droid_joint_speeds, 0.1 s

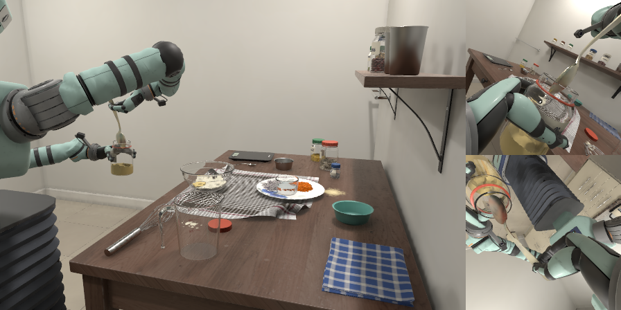R joints 115 71 -111 89 -27 99 -66, 474 -126 333, 6 99 -11, -88 0 -48, 0, tips 14 34 104, 18 41 105, 3 40 103. L joints 51 17 -42 78 119 -38 20, 504 -136 151, -44 -88 -18, -88 46 -10, 73, tips 12 9 103, 16 -80 105, 3 -74 107. Torso joints 206. Camera -612 -887 468, 93 28 -24, 29 -96 0

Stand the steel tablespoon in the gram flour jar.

[-0.19, -0.02, 0.01, 0.13, -0.10, -0.32, -0.17, 1.00, 0.000, 0.000, 0.000, 0.000, 0.000, 0.000, 0.000, 0.000, 0.000, 0.00, 0.00, 0.00, 0.00, 0.00, 0.00, 0.00, 0.28, 0.000, 0.000, 0.000, 0.000, 0.000, 0.000, 0.000, 0.000, 0.000, 0.000]
